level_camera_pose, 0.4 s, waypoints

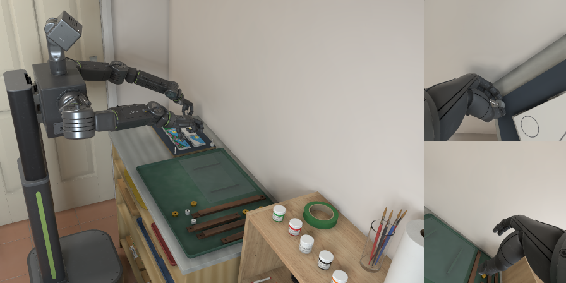R -33 850 1436, 38 91 16, 84 -41 36, 67, tips 13 -1 105, 20 76 106, 5 80 105, -8 34 56, -18 33 50. L -75 1132 2112, 0 100 0, -80 0 -60, 12, tips 13 -24 105, 20 -49 105, 5 -49 106, -8 -36 47, -18 -35 43. Base. Camera 2000, 3 52 85, 100 -6 0
R492712609538591516584459536067t500500500i500500500m500500500r500500500l500500500 L481783778500600500420500440012t500500500i500500500m500500500r500500500l500500500 B500500500

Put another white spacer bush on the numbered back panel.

R492735597516597517567476570033t500519500i500484500m500481500 L481771778500600500420500440026t500508500i500490500m500489500r500501503l500501503
